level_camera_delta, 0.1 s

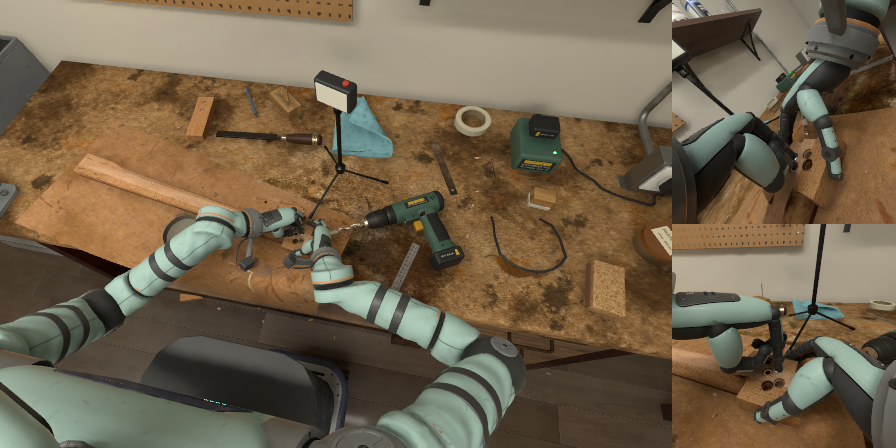R -106 725 332, -64 71 30, 42 -1 91, 67, tips 12 -1 105, 16 78 106, 4 78 106. L -111 711 346, 34 94 9, -79 34 -52, 0, tips 18 -37 68, 14 -42 105, 5 -37 62. Base. Camera 750, -3 89 45, 100 4 0

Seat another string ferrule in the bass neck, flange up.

R501499500500500500486t501525500i500480500m500490499 L500506501500500501500t500500500i499498501m500500500 B500500500
